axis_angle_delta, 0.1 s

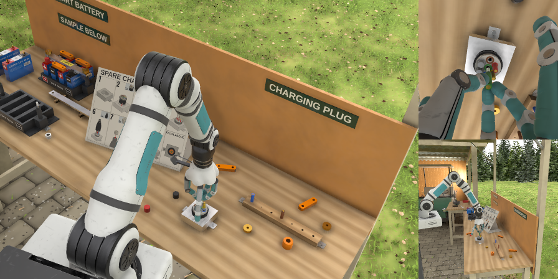R 552 -43 113, 0 0 -100, 53 -85 0, 6, tips 0 -12 146, 89 -29 146, 7 9 147, -6 9 147, -90 -30 145. Base. Camera -404 -348 1207, 73 22 -65, 33 -94 5

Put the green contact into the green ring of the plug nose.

position: 0.0 0.1 -1.0; gripper: 0.0; thumb: 0.0 0.8 -0.4; index: 0.0 0.0 0.0; middle: -0.5 -0.5 -0.4; ring: 0.4 -0.5 -0.4; little: 0.0 0.0 0.0
